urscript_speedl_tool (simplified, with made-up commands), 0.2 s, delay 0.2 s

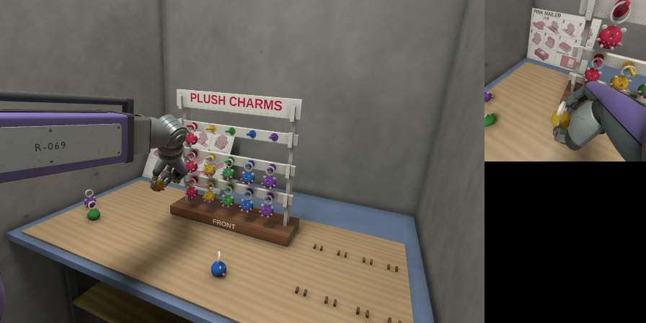R -239 344 840, -50 87 5, 40 18 90, 32, tips 15 23 122, 23 69 123, 6 70 122, -8 28 65, -17 31 56. Base. Camera 515, 1 30 95, 100 -4 0

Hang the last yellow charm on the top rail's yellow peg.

speedl(in_tool([-0.004, 0.025, -0.069, -0.30, 0.07, 0.48]), a=5)
rq_move(209)
set_thumb([0.000, 0.000, 0.000])
set_index([0.000, 0.000, 0.000])
set_middle([0.000, 0.000, 0.000])
set_ring([0.000, 0.000, 0.000])
set_little([0.000, 0.000, 0.000])
set_base([0.000, 0.000, 0.00])
